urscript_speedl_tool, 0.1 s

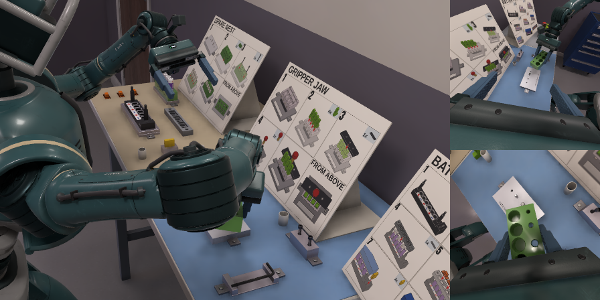R 23 598 881, -8 90 43, 99 12 -5, 56. L -67 429 1144, 52 52 -68, -82 9 -56, 110. Base. Camera 692, 1 46 89, 100 -3 0

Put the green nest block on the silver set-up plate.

speedl(in_tool([0.118, -0.040, 0.156, 0.38, 0.47, -1.10]), a=5) # right
rq_move(149) # right
speedl(in_tool([0.000, 0.000, 0.000, 0.00, 0.00, 0.00]), a=5) # left
rq_move(0) # left
set_base([0.000, 0.000, 0.00])
